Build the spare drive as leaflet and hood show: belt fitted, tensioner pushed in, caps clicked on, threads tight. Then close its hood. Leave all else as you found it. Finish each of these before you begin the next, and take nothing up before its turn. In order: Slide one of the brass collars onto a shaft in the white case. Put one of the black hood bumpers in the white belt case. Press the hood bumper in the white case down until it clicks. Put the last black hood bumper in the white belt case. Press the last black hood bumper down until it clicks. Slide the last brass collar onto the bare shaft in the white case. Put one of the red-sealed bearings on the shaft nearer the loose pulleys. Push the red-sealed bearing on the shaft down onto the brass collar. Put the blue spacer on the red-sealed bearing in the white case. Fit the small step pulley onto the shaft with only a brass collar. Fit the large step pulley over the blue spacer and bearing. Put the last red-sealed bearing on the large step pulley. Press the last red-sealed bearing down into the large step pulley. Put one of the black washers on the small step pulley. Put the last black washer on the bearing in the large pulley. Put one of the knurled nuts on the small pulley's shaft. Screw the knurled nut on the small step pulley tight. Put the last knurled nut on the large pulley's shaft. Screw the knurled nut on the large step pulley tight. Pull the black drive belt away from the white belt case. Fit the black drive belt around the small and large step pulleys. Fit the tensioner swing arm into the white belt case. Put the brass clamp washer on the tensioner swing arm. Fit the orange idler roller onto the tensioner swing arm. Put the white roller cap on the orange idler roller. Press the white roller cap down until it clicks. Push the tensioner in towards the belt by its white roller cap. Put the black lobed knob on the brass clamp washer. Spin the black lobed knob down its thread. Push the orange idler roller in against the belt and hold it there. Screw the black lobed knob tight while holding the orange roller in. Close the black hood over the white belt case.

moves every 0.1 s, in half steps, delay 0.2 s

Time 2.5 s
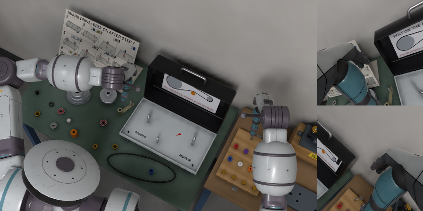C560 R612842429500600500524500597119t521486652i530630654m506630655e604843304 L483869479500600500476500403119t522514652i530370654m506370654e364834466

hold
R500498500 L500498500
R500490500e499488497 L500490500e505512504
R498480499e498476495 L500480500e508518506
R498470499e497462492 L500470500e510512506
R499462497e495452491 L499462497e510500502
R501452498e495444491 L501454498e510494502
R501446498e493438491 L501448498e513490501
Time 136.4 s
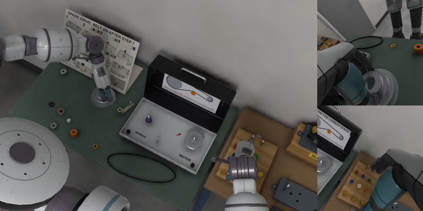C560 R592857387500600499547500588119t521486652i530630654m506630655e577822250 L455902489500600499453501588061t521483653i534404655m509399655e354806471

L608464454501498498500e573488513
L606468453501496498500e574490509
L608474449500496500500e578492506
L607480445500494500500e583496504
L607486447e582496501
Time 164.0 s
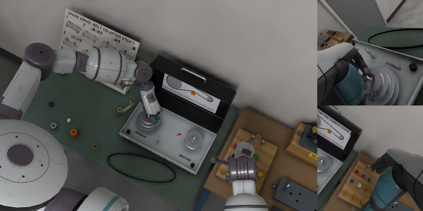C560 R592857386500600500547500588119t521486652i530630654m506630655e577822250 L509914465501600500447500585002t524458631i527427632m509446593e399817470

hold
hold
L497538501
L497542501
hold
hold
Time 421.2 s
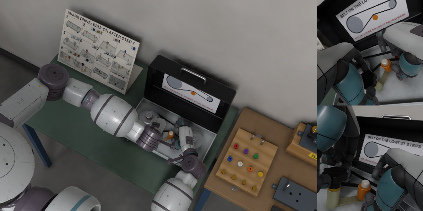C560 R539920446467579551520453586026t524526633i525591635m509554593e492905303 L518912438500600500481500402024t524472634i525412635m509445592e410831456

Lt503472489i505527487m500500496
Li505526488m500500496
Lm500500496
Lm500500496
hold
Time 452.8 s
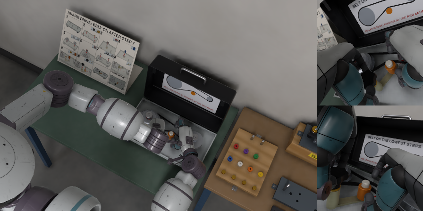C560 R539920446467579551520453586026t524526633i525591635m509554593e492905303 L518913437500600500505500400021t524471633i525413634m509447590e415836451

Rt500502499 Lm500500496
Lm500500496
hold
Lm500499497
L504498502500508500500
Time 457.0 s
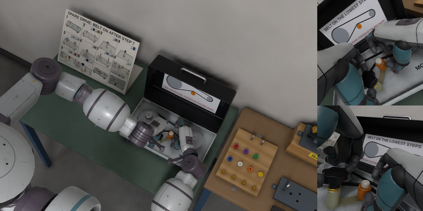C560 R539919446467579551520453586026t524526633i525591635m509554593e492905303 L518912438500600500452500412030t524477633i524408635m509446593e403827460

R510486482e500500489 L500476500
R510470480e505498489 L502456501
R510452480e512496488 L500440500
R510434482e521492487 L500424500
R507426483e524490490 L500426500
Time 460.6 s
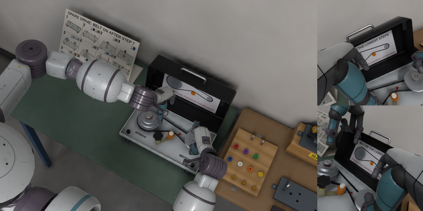C560 R555888424481592534511468594026t524526633i525591635m509554593e516893290 L525872451515598491453499412060t522497655i522389655m509446593e395810468

R550470417480494485500 L529440597488500476500t500492500i500511500e474498506
R550472415481494488500 L524444603488500476500t500490500i501511500e474502506
R552476416483494489500 L523454607491498475500t500489500i500506500e479506504
R559484416482494490500 L526472610491498475500t500489500i500505500e489516500
R562488418482494492500 L534496607491500475500t500489500i500504500e504528495
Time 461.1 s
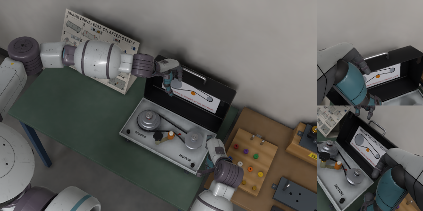C560 R571880400493599515503485599026t524526633i525591635m509554593e530880278 L536854477534592480453498412042t522488653i522407655m509446593e389808470

R563488422483494493500 L540516592492500477500t500490500e517536490
R554490433487496495500 L540540549494500482500t500495500i501508499m500500499e525540487
R542494450491498496500 L537548509t500501500i500501500m499500500e528538485
R522494472494498498500 L531548487500500496500t500499500e525530487
L525542487t500498500i500496500m500500501
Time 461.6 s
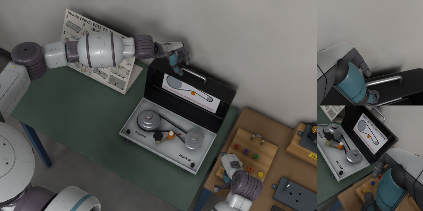C560 R585877381500600502498498600026t524526633i525591635m509554593e536869266 L545856497549583473452500412025t521475653i523414654m509446592e391814468

L514526493501498498500t500496500i500499500
L504508500
hold
Lt500498500i500502500
Lt499495500i500505500
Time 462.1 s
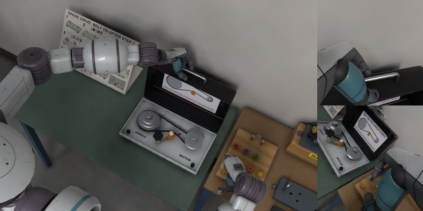C560 R587877378500600500497500600026t524526633i525591635m509554593e538867265 L549862495551582474453501412024t522472653i522412655m509446593e395818466

Lt499492500i501508500
Lt499489500i501510500
Lt499489500i501511500
Lt500493498i501508498m500500499
R500500500 Lt502478492i504522492m500500496
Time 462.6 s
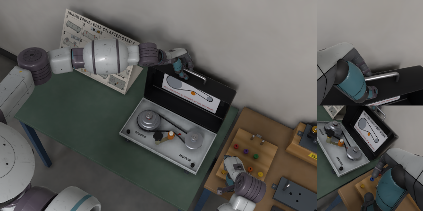C560 R587877378500600500497500600026t524526633i525591635m509554593e538867265 L549863495551582474453501412009t521463653i523421655m509446593e395819466

Lt500502500i500499500m500500499
Lt500503502i499493502m500500501
Lt501495499i501506498m500500501
Lt503472489i505529488m500500496
Lt505461480i508540479
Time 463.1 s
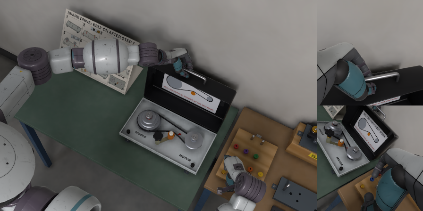C560 R587877378500600500497500600026t524526633i525591635m509554593e538867265 L550863495551582474453501412000t522456652i524425654m509446592e395819466

Lt504470485i506531484m500500496
Lt504476489i504523489m500500496
L498490499t504480491i504520491m500500496
Lt503484493i503516493m500500496
Lt503489496i502511495m500500496
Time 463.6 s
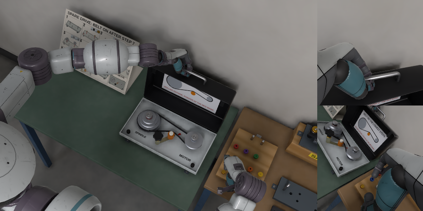C560 R587877379500600500497500600026t524526633i525591635m509554593e538867265 L550864495551582474453501412000t521448650i525435652m509445586e395819466

Lt503494499i501506498m500500496
Lt502498500i500502500
Lt503499500i500500501m500499497
Lt503501500i500499500
R499502497 Lt503502500i500498500m500499500
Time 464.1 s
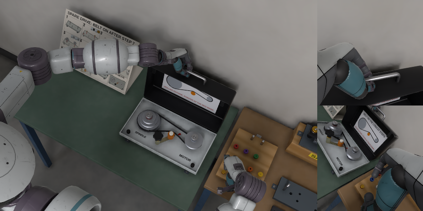C560 R587876378500600500497500600026t524526633i525591635m509554593e538867265 L550863495551582474453501412000t521451651i525433653m509445580e395819466

R499504497 Lt502502501i500498500m500500502
Lm500501504
Lt499498500i501505499
Lt498503501i499499501m500501508
hold
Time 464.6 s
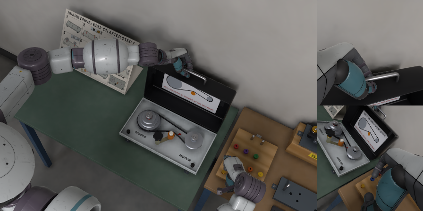C560 R587877378500600500497500600026t524526633i525591635m509554593e537867264 L550862495551582474453501412000t523454652i524428655m509445580e395819466

hold
L493496486503500499500m500500503
L485490472506500496500i500501499m500500505
L485490472506500496500
hold
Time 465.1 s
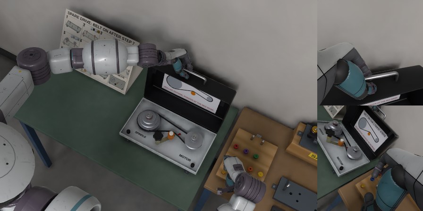C560 R587877378500600500497500600026t524526633i525591635m509554593e537867264 L549862494551582475453502412001t521457653i523424656m509446589e394819466

Li501503499
hold
L497498492503500499500i501504499
L482492464509500495500
L465488433516502492500i500504499
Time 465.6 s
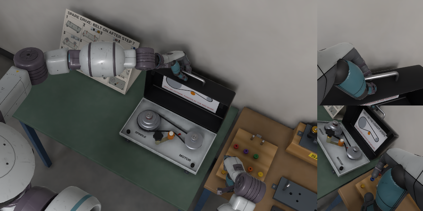C560 R587877378500600500497500600026t524526633i525591635m509554593e537867265 L547861491552582476453505412001t521457653i524426655m509446593e391820467

L451488408522502489500e436536504
L447496398524500488500e435546499
L446506395523500486500m499500500e440556493
L448516396523502486500e446566484
L448526401522502488500e453570478
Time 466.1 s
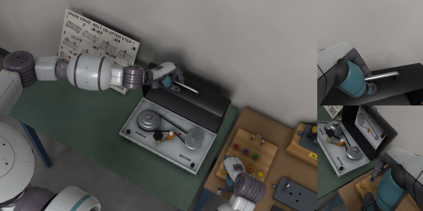C560 R587877378500600500497500600026t524526633i525591635m509554593e537867264 L538859473559580490454523414000t521457653i524427655m509446593e380827467

L450536401522502488500i500502500e458574472
L451546404524500488500e462580467
L454554407525500487500m501500501e465584459
L458564413523500486500i500499500e465586455
L458572420523500486500i500498500e464584451
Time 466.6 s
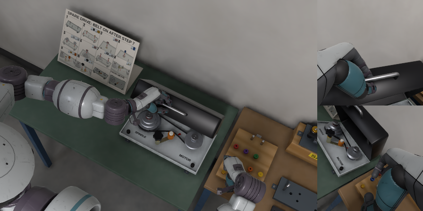C560 R587877378500600500497500600026t524526633i525591635m509554593e537867265 L526866452567574504457543420000t521457653i524429655m508446593e368844462

L460578425524500488500e465582444
L464586429524502488500e466580441
L470588438525502487500e471574440
L473592445522500488500e475566444
L479582457520500489500t501498499e483554452
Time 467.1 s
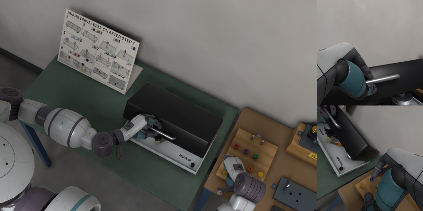C560 R587877378500600500497500600026t524526633i525591635m509554593e537867265 L515885432575563520464565433001t521458654i524428655m509446593e359865449

L485570468516500492500e488540460
L489556480512500492500t501497499e493528471
L491542485509500493500t501497499
L492538488509500495500t501496499
L494540489508500497500
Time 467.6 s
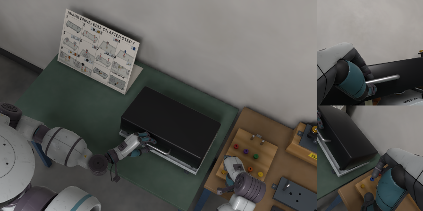C560 R587877378500600500497500600026t524526633i525591635m509554593e537867265 L511902424580553528469576443002t521459653i524428655m509446593e355878438

L497538492505500498500
L498536495503500497500e506508492
L499534497503500499500t501497500
L498536499503500499500t501499500
L500538500m499500500
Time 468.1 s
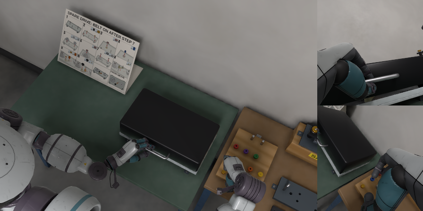C560 R587877378500600500497500600026t524526633i525591635m509554593e537867265 L510911421582548531472581448000t521456653i524428655m509446593e355882433

L499536502t500501500
L503532503500500500500t500502501
Li500501500m500501502
hold
Li500504500
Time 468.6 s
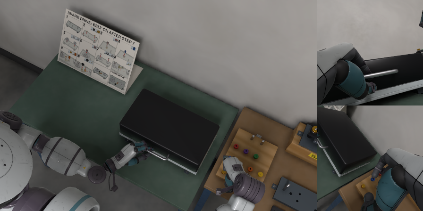C560 R586877378500600500497500600026t524526633i525591635m509554593e537867264 L508916420582547533473582450001t522456653i524425655m508444590e355883431

Li500505499m500502503
L510506506
L510490506i501506498m501502504
L510478506m501502504e503490514
L510474506i501505499m500502506
L505482504t500503500i500498500
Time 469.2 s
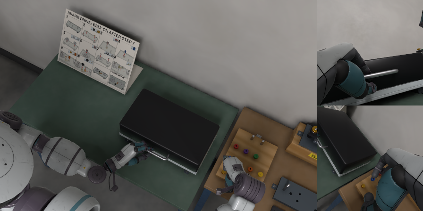C560 R586877378500600500497500600026t524526633i525591635m509554593e537867264 L508916420582547533473582450000t522457654i524426655m508446590e355884431

Lt500507500i499492501m500500503
Lt500511499i498488500m500499499
Lt500514499i498486500m500498497
Lt500508499i498486500
L501500503t500503500i498486501
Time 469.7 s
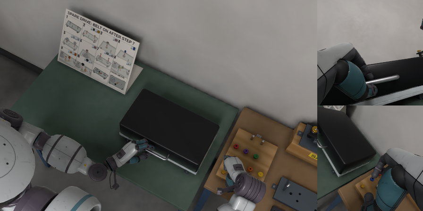C560 R587877378500600500497500600026t524526633i525591635m509554593e538867264 L510912421582547532473582450007t522463654i524425654m509447596e355882433

Li498486501
Li498486502
L488492502t500499500i498486502
L468478493i498485502
L444464483i498487502
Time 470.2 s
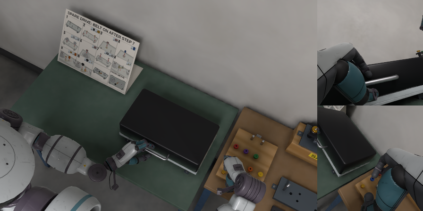C560 R587877378500600500497500600026t524526633i525591635m509554593e538867264 L509912420582547532473582450019t521471653i523419653m509446593e355882433

L427450472e436482508
L431436463i500505500e442480510
L449418461i501509499e459482511
L469422465i501509499e477488508
L482436475e489492506
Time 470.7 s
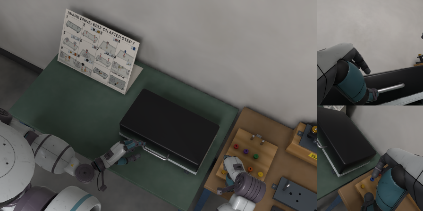C560 R587877378500600500497500600026t524526633i525591635m509554593e537867265 L496902415582547532473582449025t522470653i521404655m509446593e343879435

L493460486
L499482493
hold
hold
hold
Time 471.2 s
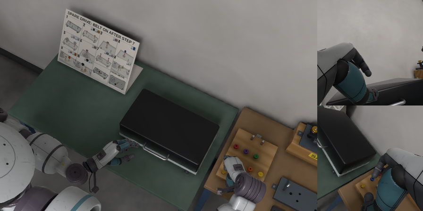C560 R587877378500600500497500600026t524526633i525591635m509554593e537867264 L491888410582547532473582449021t522470653i522413654m509446593e340877436

hold
hold
hold
hold
hold
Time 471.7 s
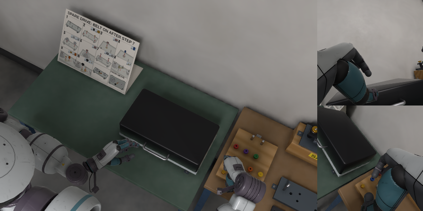C560 R587877378500600500497500600026t524526633i525591635m509554593e537867265 L491888410582547532473582449021t522470653i522413654m509446593e340877436

hold
hold
hold
hold
hold
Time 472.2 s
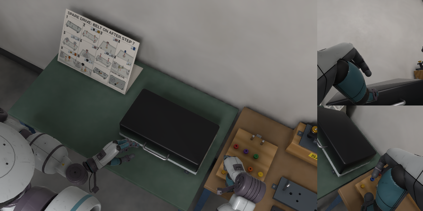C560 R587877378500600500497500600026t524526633i525591635m509554593e537867265 L491888410582547532473582449021t522470653i522413654m509446593e340877436

done
